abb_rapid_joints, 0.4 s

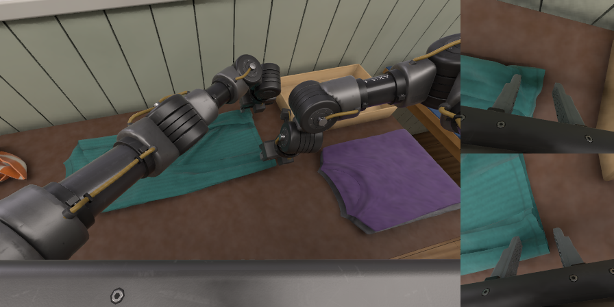R joints 87 23 -110 120 -67 -36 -12, 482 -131 45, 37 12 -92, 25 -97 -2, 49. L joints 65 -20 -48 30 -43 -72 -78, 682 -74 46, 42 13 -90, 25 -97 -2, 49. Torso joints 732. Base. Head 0 57. Camera 120 -1 615, 54 0 -84, 0 -100 0
T_ROB_R: MoveAbsJ [86.7,23.4,-110.0,119.9,-66.9,-35.6,-11.6], vmax, fine, tool0;
T_ROB_R: g_MoveTo 49.0;
T_ROB_L: MoveAbsJ [64.5,-20.4,-48.1,29.9,-42.8,-72.0,-78.5], vmax, fine, tool0;
T_ROB_L: g_MoveTo 48.7;
Set_torso [732.5];
Set_base [0.0,0.0,0.0];
Set_head [-0.1,57.3];

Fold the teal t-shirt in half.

T_ROB_R: MoveAbsJ [82.9,23.7,-110.1,116.2,-63.1,-36.7,-16.8], vmax, fine, tool0;
T_ROB_L: MoveAbsJ [64.0,-21.6,-51.6,24.8,-37.5,-68.1,-82.1], vmax, fine, tool0;
